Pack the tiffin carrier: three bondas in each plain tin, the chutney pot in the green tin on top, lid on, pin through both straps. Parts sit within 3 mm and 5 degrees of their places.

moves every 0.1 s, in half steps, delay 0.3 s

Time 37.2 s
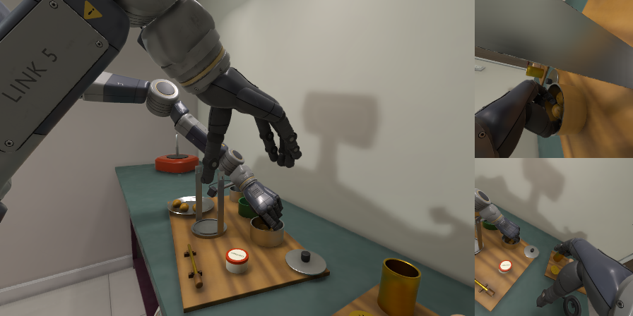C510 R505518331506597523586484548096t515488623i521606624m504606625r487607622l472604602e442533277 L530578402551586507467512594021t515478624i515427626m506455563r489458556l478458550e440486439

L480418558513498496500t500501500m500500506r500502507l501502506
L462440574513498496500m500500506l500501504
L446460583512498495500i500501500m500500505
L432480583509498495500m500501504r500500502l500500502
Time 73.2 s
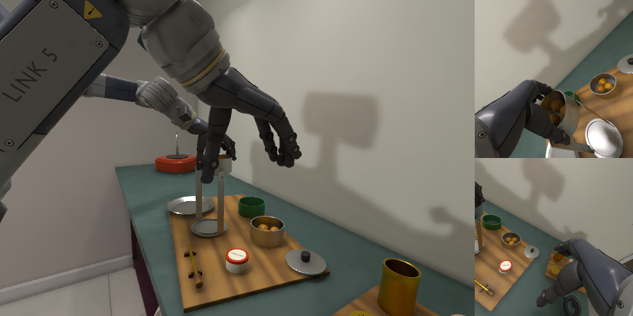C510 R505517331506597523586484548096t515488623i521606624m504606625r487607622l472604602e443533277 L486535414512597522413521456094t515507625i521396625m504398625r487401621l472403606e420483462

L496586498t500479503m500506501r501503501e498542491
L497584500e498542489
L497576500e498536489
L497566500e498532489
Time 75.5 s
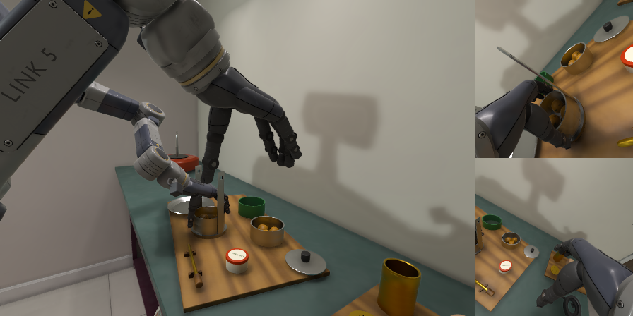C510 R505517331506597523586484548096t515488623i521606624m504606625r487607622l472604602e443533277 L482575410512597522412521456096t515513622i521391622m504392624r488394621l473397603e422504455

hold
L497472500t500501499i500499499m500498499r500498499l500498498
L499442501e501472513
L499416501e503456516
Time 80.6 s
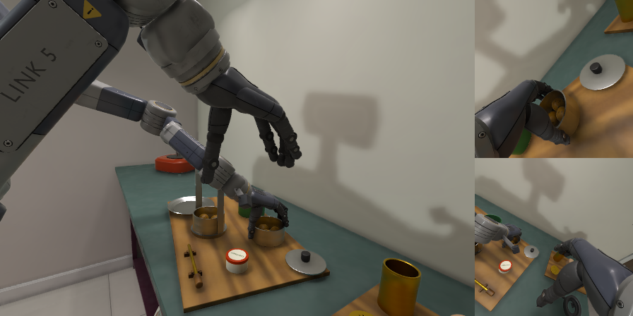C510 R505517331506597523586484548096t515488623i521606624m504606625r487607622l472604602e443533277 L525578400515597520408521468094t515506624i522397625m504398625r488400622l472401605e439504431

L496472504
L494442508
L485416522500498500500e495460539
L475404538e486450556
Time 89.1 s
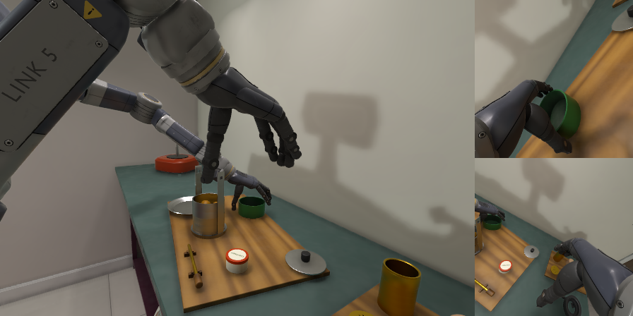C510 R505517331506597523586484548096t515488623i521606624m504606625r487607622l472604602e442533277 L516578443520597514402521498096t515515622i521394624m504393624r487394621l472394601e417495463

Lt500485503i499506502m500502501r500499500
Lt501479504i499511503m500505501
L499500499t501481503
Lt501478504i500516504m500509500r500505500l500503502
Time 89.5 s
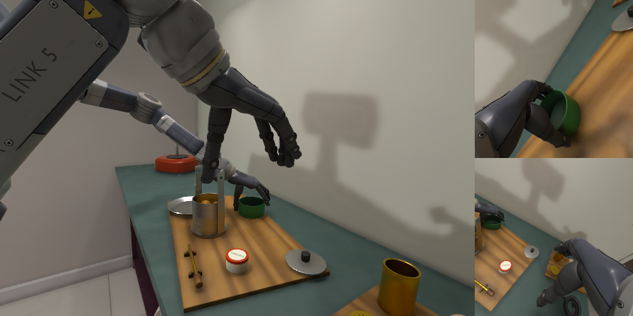C510 R505517331506597523586484548096t515488623i521606624m504606625r487607622l472604602e442533277 L516578443520597514402521498096t515509624i521395624m504398626r487399622l472400604e417495463

Lm500510500
Lt501478503
Li499517504r500502500
L497496500
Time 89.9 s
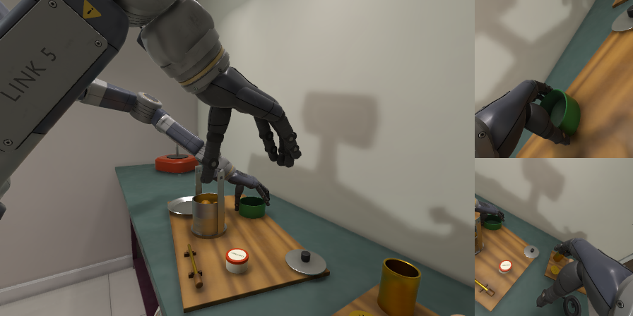C510 R505517331506597523586484548096t515488623i521606624m504606625r487607622l472604602e442533277 L516578443520597514402521498096t515507625i521395624m504398626r487401622l472401605e417495462

L495476497
L491450492500498500500
L477428480500492500500
L462418467500488500500t500478503r501503500
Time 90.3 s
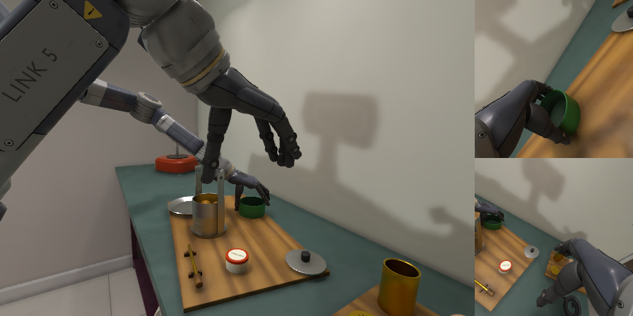C510 R505518331506597523586484548096t515488623i521606624m504606625r487607622l472604602e442533277 L516578443520597514402521498095t515506625i521395624m504399626r487402622l472403606e417495463

L453418459500486500500e485460516
L450420456500486500500e489460512
L449422455500484500500e497464505
L450422453501482501500e507460499
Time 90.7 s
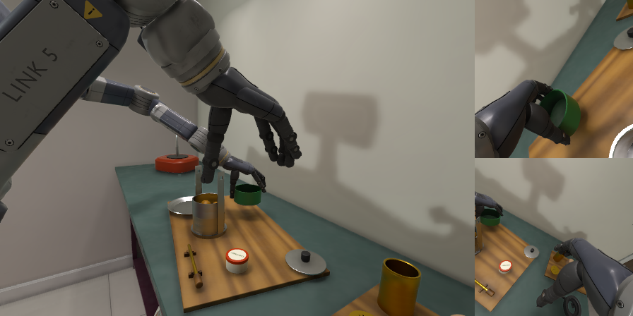C510 R505517331506597523586484548096t515488623i521606624m504606625r487607622l472604602e442533277 L510562438520597515403521492095t515506625i521395624m504399626r487402622l472403606e413488467

L452420455501480501500e514460495
L452422455500478500500e518462490
L454426455500478500500
L460434461500480500500
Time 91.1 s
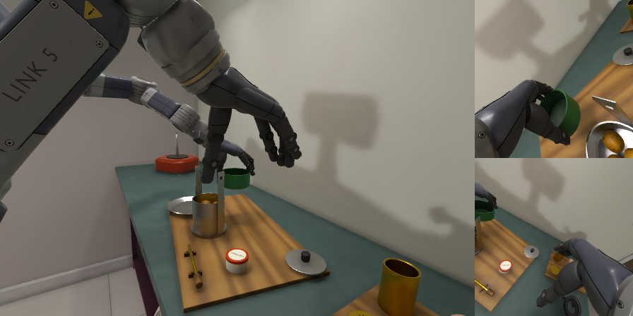C510 R505517331506597523586484548096t515488623i521606624m504606625r487607622l472604602e443533277 L499546428517597518404521480095t515507625i521395624m504399626r488402621l472403606e412480469

L471452470501486501500t499479503r500504501
L481470482501492501500
L491484490500496500500
Lr500502500
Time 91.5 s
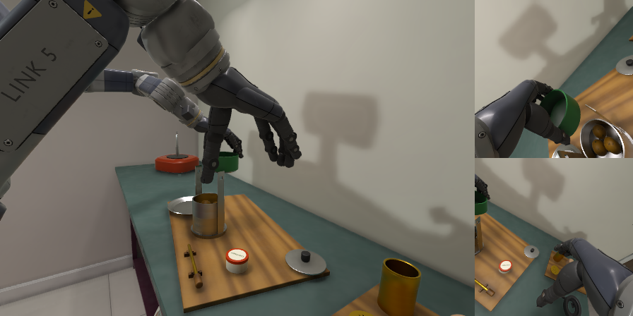C510 R505517331506597523586484548096t515488623i521606624m504606625r487607622l472604602e442533277 L490531420515597520409521466095t515507625i521395624m504399626r488402621l472403606e415473466

L497498500
hold
hold
hold
L488518489499500499500e503506500
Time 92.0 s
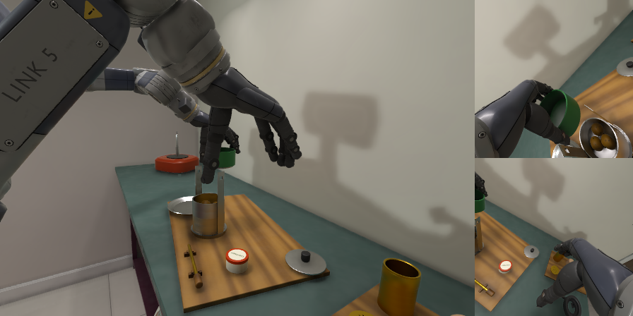C510 R505517331506597523586484548096t515488623i521606624m504606625r487607622l472604602e442533277 L489528418514597521409521463095t514507625i521395625m504399626r487402622l472403606e417471465

L477538480497500497500e509518495
L469556471497500497500e515536492
L468568470e518544487
L476570476e518546484
L487562488e510538491
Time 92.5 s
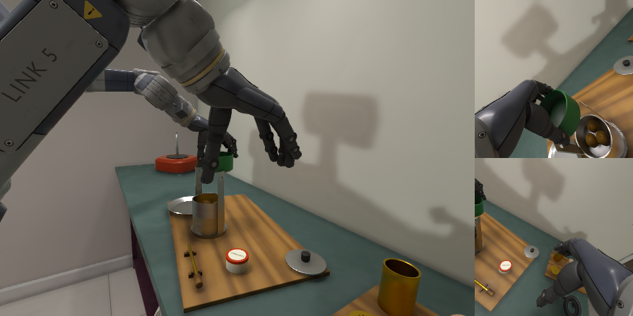C510 R505517331506597523586484548096t515488623i521606624m504606625r487607622l472604602e442533277 L486533416515597520410522463095t514507625i521395625m504399626r487402622l472403606e418473464

L495544497e506526492
L497530500e503518495
L497520500e502514496
L497516500e502512496
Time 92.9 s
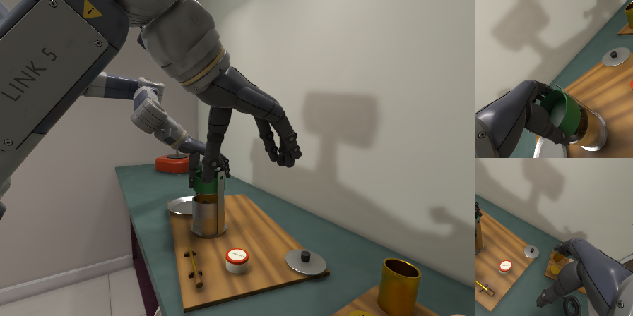C510 R505517331506597523586484548096t515488623i521606624m504606625r487607622l472604602e443533277 L482548411516597519410522463095t514507625i521395625m504399626r487402622l472403606e421482462

Lt501480503r501503501e501502499
L499500499
hold
hold
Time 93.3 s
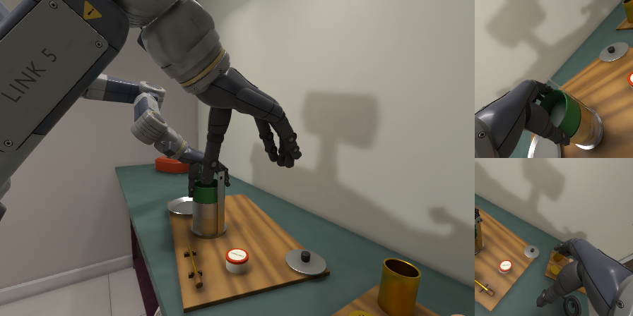C510 R505518331506597523586484548096t515488623i521606624m504606625r487607622l472604602e442533277 L482553411516597519410522463095t514507624i521395625m504399626r487402622l472403606e422486461

Lt501485503i499512503m501507500r500501500
Lt500495501i500504501m500502500
Lt500501500i500499500m500499500r500499500l500499500
Lt500501500i500498499m500498500r500498500l500498499
Lt500502499i500497499m500496500r500497500l500497498
Lt500502499i500497498m500496499r500495500l500495498
Lt500510495i500493496m500491496r500487496l500489493
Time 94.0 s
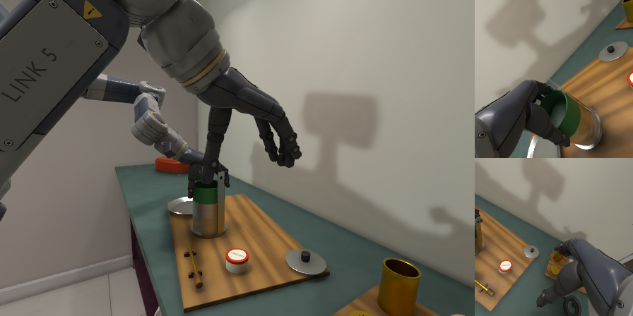C510 R505517331506597523586484548096t515488623i521606624m504606625r487607622l472604602e443533277 L482553411515597519410522463096t514510624i521394624m504398626r487402622l472403606e422485461

Li500495497l500490494
Lt501505497r500492497
Ll500496497
hold
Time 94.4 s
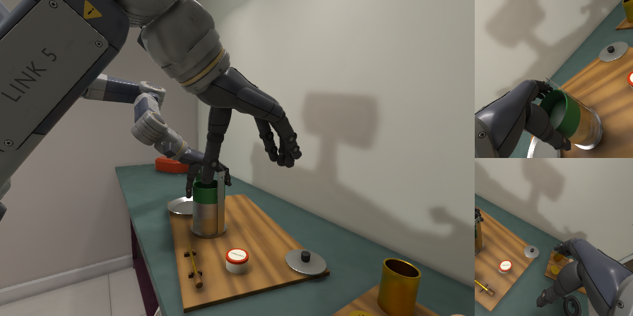C510 R505517331506597523586484548096t515488623i521606624m504606625r487607622l472604602e443533277 L482553411515597519410522463096t514516621i521389621m504391623r487392620l472395602e422485461

Li500501500
hold
hold
Rm500499500
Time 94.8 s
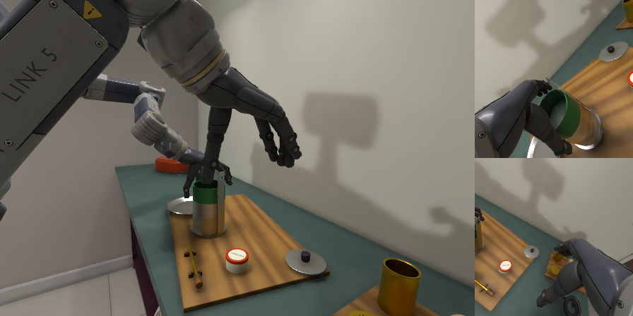C510 R505517331506597523586484548096t515488623i521606624m504606625r487607622l472604602e443533277 L482553411516597519410522463096t515518619i521387620m504387622r487387618l472390598e422485461

Ri498500500m500485500r500492501l500499501
Ri496500500m500453485r500462496l502480507
Ri495500500m501445465r502437471l505448498
Rm502459453r502447450l507438471
Ri498500500m502483465r502475452l505460452
Rr501496474l502487464
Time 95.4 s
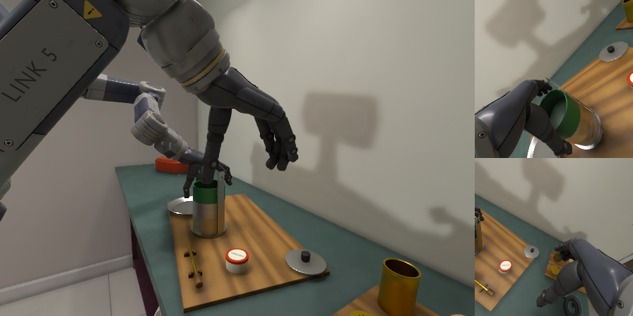C510 R505517331506597523586484548085t515488623i518605624m504571618r487580621l473591608e443533277 L482553411516597519410522463096t515518619i521388620m504387622r487387618l472390598e422485461

Rl500500483
Rr500500498
Rm500500499r500500498l500501497 Le491522502
Le477554507
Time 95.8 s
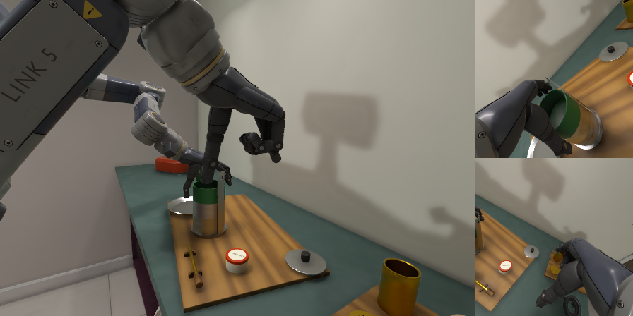C510 R505517331506597523586484548072t515488623i515605624m506544575r490540568l478538564e443533277 L482553411516597519410522463096t515518619i521388620m504387622r487387618l472390598e422485461

Le467576505
Le462586499
Le461586492
Le461586484
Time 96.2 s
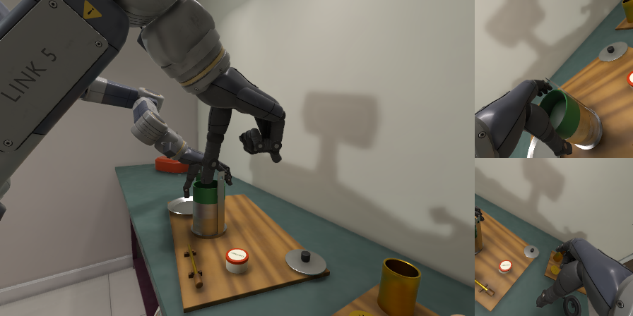C510 R505518331506597523586484548072t515488623i515606624m506543574r490540566l478539560e442533277 L482553411515597519410522463096t515518619i521388620m504387622r487387618l472390598e419491462

Le460582477
Le461578471
Le462574464
Le464572457
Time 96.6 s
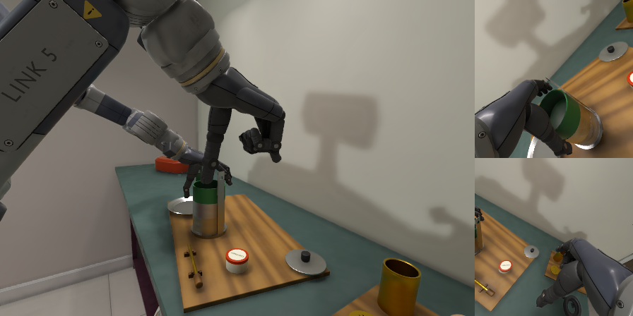C510 R505517331506597523586484548072t515488623i515606624m506543574r490540566l478539560e443533277 L482553411515597519410522463096t515518619i521388620m504387622r487387618l472390598e411510460

Le464568451
Le465564446
L499498499e466558441
Le469552439
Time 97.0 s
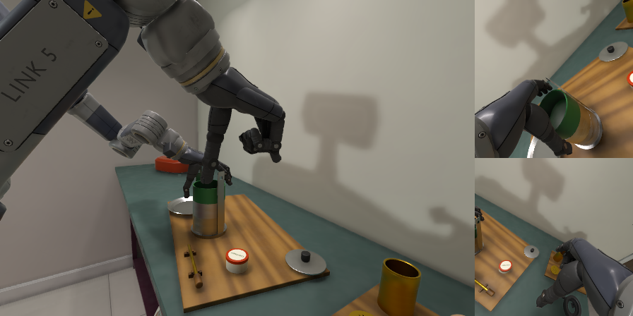C510 R505517331506597523586484548072t515488623i515606624m506543574r490540566l478539560e443533277 L482553411515597519410522463096t515518619i521388620m504387622r487387618l472390598e402526453

Le471546437
L499500499500500497500e474540438
Le477534438
Le482526441
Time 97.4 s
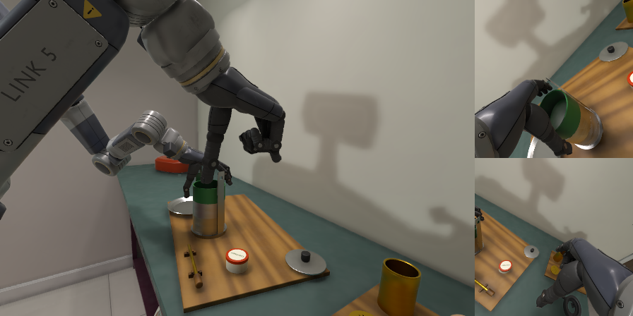C510 R505517331506597523586484548072t515488623i515606624m506543574r490540566l478539560e443533277 L482553411515597519410521463096t515518619i521388620m504387622r487387618l472390598e395539440

L499498501e483520445
R499500501t500502501i500498501 Le489516451
R496516514497496494500t500510502i500490502 L497478500
R494536529493492490500t500512501i500488501 L497450500
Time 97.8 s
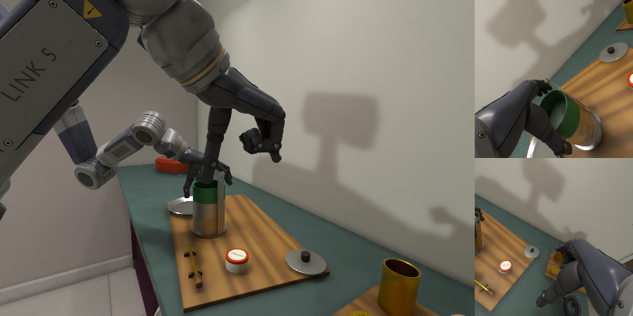C510 R505517331506597523586484548072t515488623i515606624m506543574r490540566l478539560e443533277 L482553411516597519410522463096t515518619i521388620m504387622r487387618l472390598e390547426

R493556546489486485500t500513501i500489500 L498424504500502497500
R492572560485482481500 L497412508499506496500
R491580565481480482500 L491424526499514490500
R489580563480480483500t500503498i500495500 L485448549500522482500
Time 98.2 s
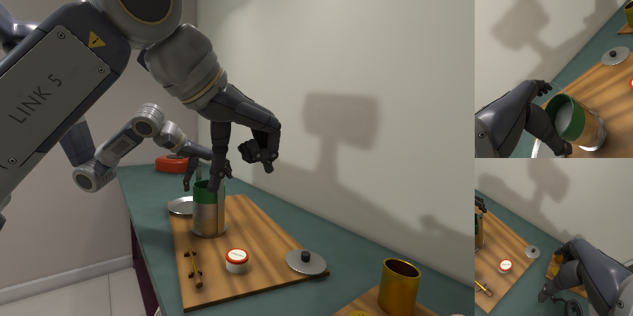C510 R505523335510598520583481553056t515497625i515593627m506543574r490540566l478539560e440536279 L482546411516597519410523463096t515518619i521388620m504387622r487387618l472390598e391548422

R489580563478480485500t500497499 L478468565501526477500
R491582565474480486500t500503500i500490500m500500498r500501498l501500498 L473478572503526476500
R494582562474482489500t500503500i500499500m500500501r500501500l501500500 L467484575503526476500
R497582562474484491500t500506500i500497500m499500500l501500500e511496515 L460488576504526475500
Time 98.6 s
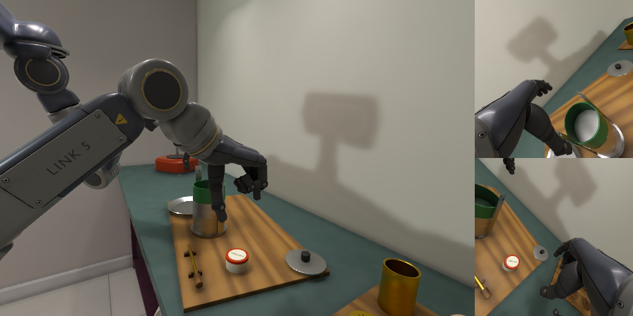C510 R504541348520598508571480567045t515505625i516587625m506543574r490540566l478539560e431543284 L480532418528595516409532475096t515518619i521388620m504387622r487387618l472390598e393546426

R497576559474484491500t500502500i500504500m500500501r500500501l500500501e520492514 L453494574506526473500
R497568554476484492500 L449500572506526476500
R496552541483488493500 L441508569506524476500
R498532528489492494500 L433516563504524475500
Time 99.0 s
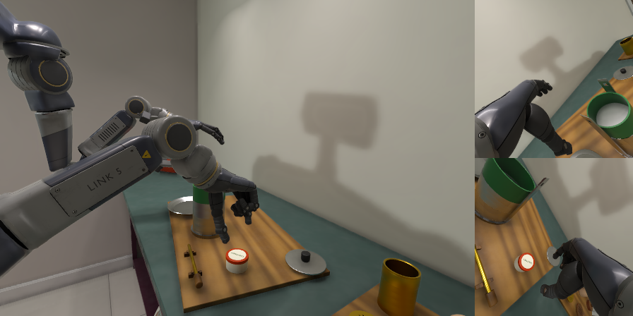C510 R503559362527596491560490580040t515508625i516583625m506543574r490541566l479539559e430544289 L474529435548587511413549493096t515518619i521388620m504387622r487387618l472390598e376551415

R499514514 L431524551501524475500
L433532542500524476500
L446530530500518482500
R497498497500500500500 L465524515499512490500
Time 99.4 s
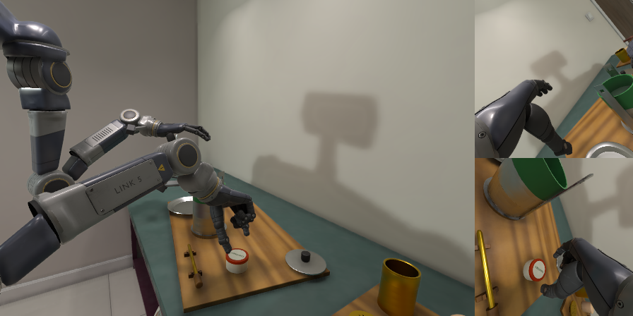C510 R503569370533593482553498585042t515508625i516586625m506543574r490540566l479539560e434543292 L461531450565576503424564510096t515518619i521388620m504387622r487387618l472390598e371552403

L481514503499508496500
hold
hold
L500500497
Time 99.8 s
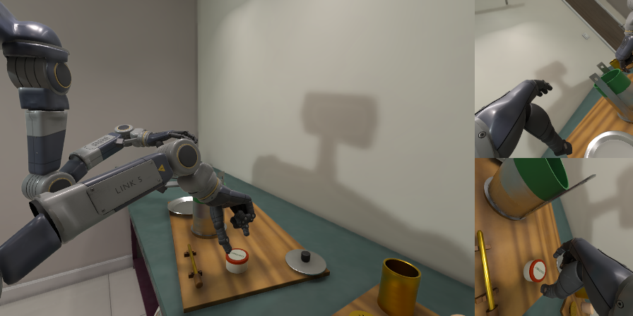C510 R503569370533593482553498585042t515508625i516586625m506543574r490540566l479539560e434543293 L451536455574568495434573517096t515518619i521388620m504387622r487387618l472390598e372552401

hold
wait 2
R497498497 L500502497
hold
hold
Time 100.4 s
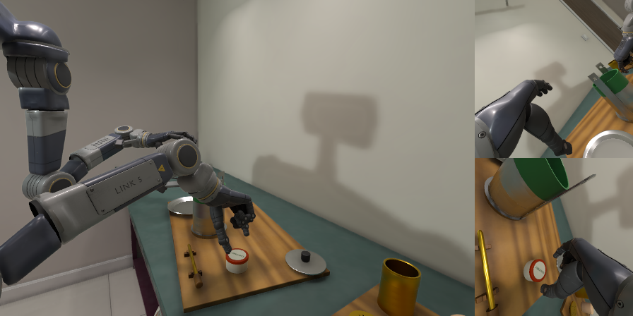C510 R503569370533593482553498585042t515508625i515586625m506543574r490540566l479539560e434543293 L451537455574567494434573518096t515518619i521388620m504387622r487387618l472390598e372552401

hold
R497516500
R497532500
R500536500
R500532500
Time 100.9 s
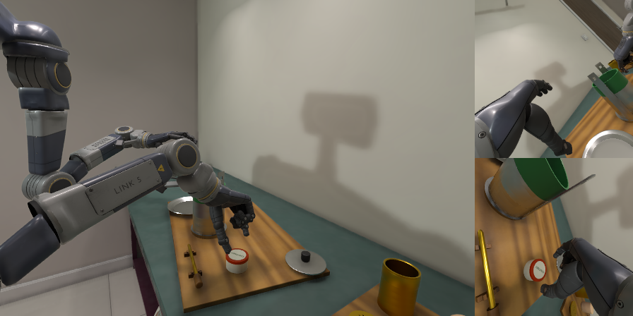C510 R503569369533593482553498585042t515508625i516586625m506543574r490540566l479539560e434543293 L451537455574568494434573518096t515518619i521388620m504387622r487387618l472390598e372552401

R499526499
R499518499
R499508499
hold
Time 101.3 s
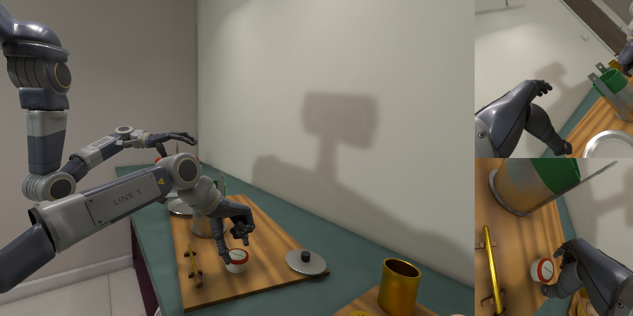C510 R503576370533593482553498585042t515508625i516586625m506543574r490540566l479539560e432544293 L451537455574568494434573518096t515518619i521388620m504387622r487387618l472390598e372552401

hold
Rt500503500i500496500
Rt500511500i500488500
hold
Rt500509500i500495500
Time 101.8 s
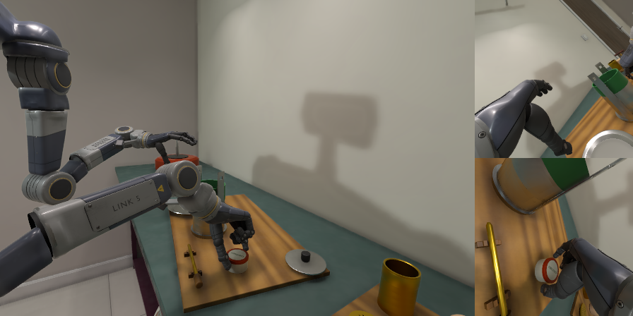C510 R503579370533593482553498585042t515508625i516586625m506543574r490540566l479539560e431545293 L451537455574568494434573518096t515518619i521388620m504387622r487387618l472390598e372552401

Rt500500499
Rt500504499i500493499m500500498r500500498l500500498
Rt501507499i501489498m500500497r500500497l501500497
Rm500500497r500500497
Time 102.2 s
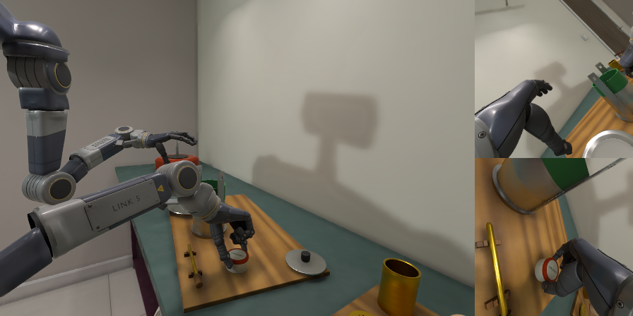C510 R503579370533593482553498585031t515515625i515579626m506543574r490540566l479539560e430545293 L451537455574568494434573518096t515518619i521388620m504387622r487387618l472390598e372552401

Rt501511499i501490499m500500497r500500497l501501497
Rt500512499m500500497r500500497
Rm500500497r500500497l500500498
R497496500m500500497r500500497l500500498
R493474501
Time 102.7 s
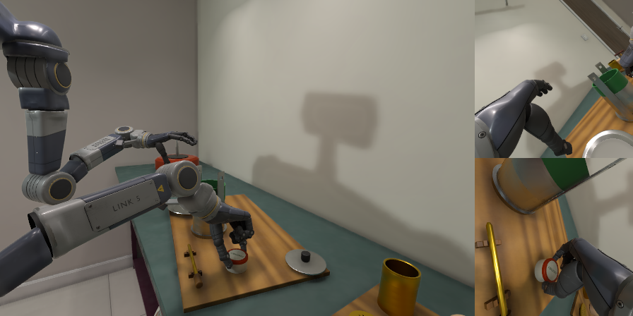C510 R503579370533593482553498585031t515514624i515576625m506544571r490540562l479539556e430545293 L451537455574568494434573518096t515518619i521388620m504387622r487387618l472390598e372552401

R486450505t501510499i501490499m500500497r500501497l500501498
R465432515
R448424525m500500497l500501498e522490510
R440422532
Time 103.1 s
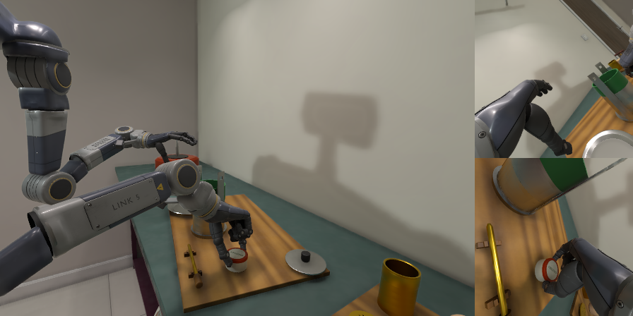C510 R502577370533593482553498585030t515515624i515576625m506544567r490540559l479540554e431545293 L451537455574568494434573518096t515518619i521388620m504387622r487387618l472390598e372552401

R438424536m500501498r499501499l500501499
R441424542
R445426546
R450428555
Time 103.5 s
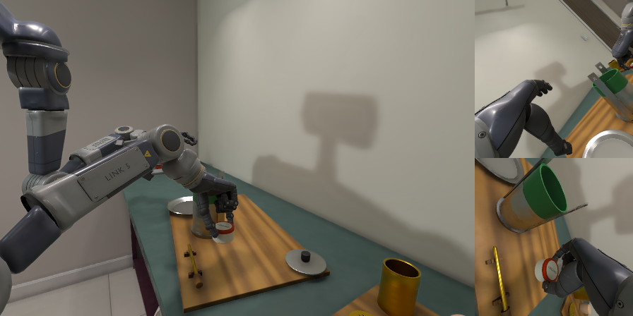C510 R493561375533593482553497585030t515515625i516576626m506544564r490541557l478541551e435543295 L451537455574568494434573518096t515518619i521388620m504387622r487387618l472390598e372552401

R457432563
R473444575
R488458586
R505480587e527450570
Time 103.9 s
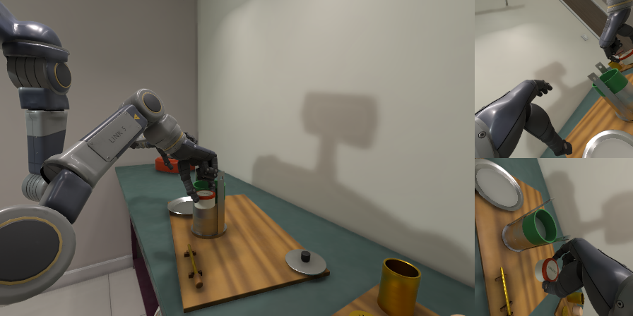C510 R481545386533593482553497585030t515515625i516576626m506545563r490542556l478542551e444537306 L451537455574568494434573518096t515518619i521388620m504387622r487387618l472390598e372552401

R517500579
R517508555
R512510532
R506506513
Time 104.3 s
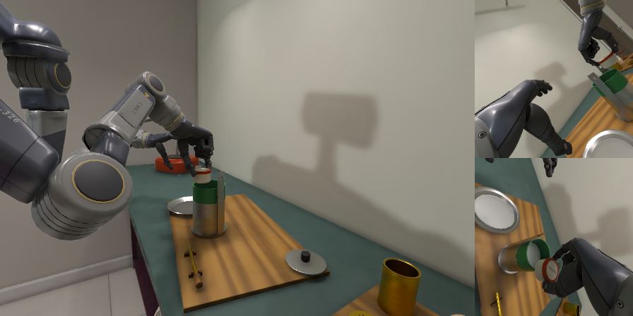C510 R478536404533593482553498585030t515515625i516576626m506545563r490542556l478542551e452526323 L451537455574568494434573518096t515518619i521388620m504387622r487387618l472390598e372552401

hold
hold
hold
hold
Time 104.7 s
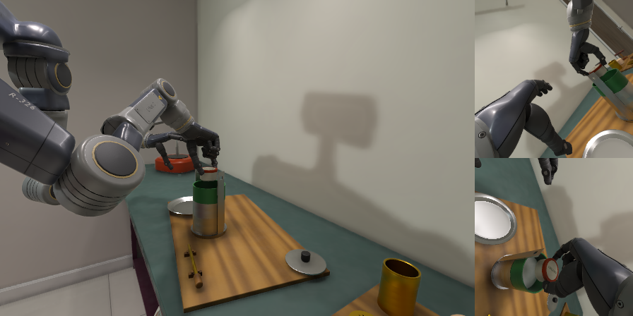C510 R481538413533593482553498585030t515515625i516576626m506545563r490542556l478542551e453522329 L451537455574568494434573518096t515518619i521388620m504387622r487387618l472390598e372552401

hold
R499498496
hold
R499500496
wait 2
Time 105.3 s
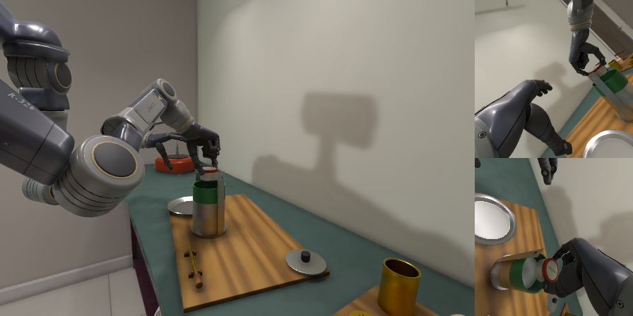C510 R481538413533593482553498585030t515515625i516576626m506545563r490542556l478542551e453523328 L451537455574568494434573518096t515518619i521388620m504387622r487387618l472390598e372552401

hold
R499516496503502500500
R500536494504502499500
R497542494504500499500
R499534496
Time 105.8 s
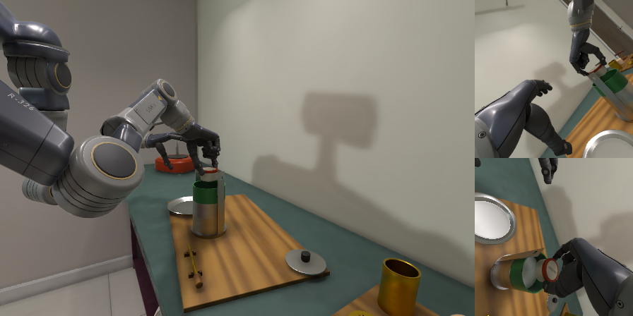C510 R481538413533593482553498585030t515515625i516576626m506545563r490542556l478542551e453523328 L451537455574568494434573518096t515518619i521388620m504387622r487387618l472390598e372552401

R499528496
R499524499
R499512499
hold
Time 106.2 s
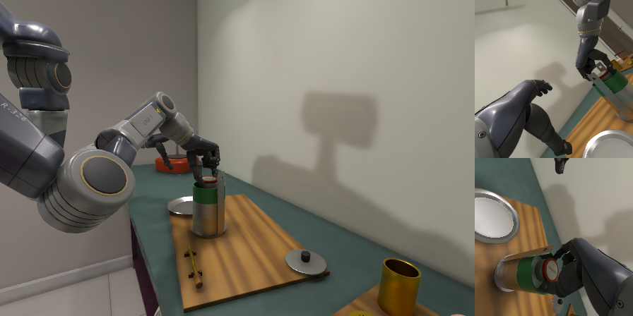C510 R481547412533593484553495585030t515515625i516576626m506545563r490542556l478542551e450527325 L451537455574568494434573518096t515518619i521388620m504387622r487387618l472390598e372552401

hold
R497498497t500507499i500492499r500501500
Rt500503500i500497500
Rt500499500i500501500r500499500
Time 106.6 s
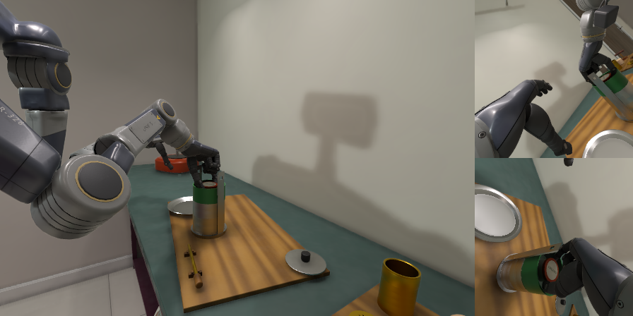C510 R481550412533593484553495585030t515515625i516576626m506545563r490542556l478542551e449529324 L451537455574568494434573518096t515518619i521388620m504387622r487387618l472390598e372552401

Rt500498500i500502500r500499500
Rt500497500i500503500
hold
Rt500499500i500503500m500499502r500500502l500499501
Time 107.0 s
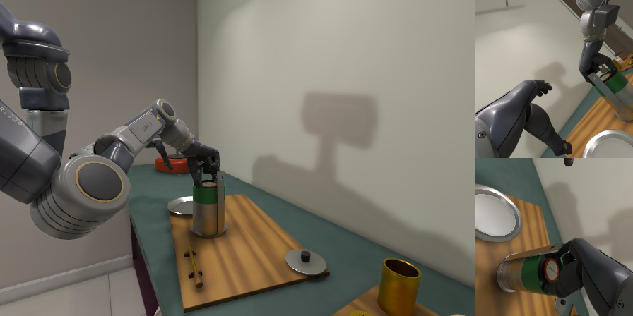C510 R481550412533593484553495585032t515514625i515577626m506545563r490542556l478542551e449529324 L451537455574568494434573518096t515518619i521388620m504387622r487387618l472390598e372552401

hold
Rm500500503l500500501
Rt500501500m500500506r500498503l500500503
Rm500500506r500498504l501499503
Rm500500506r500499506
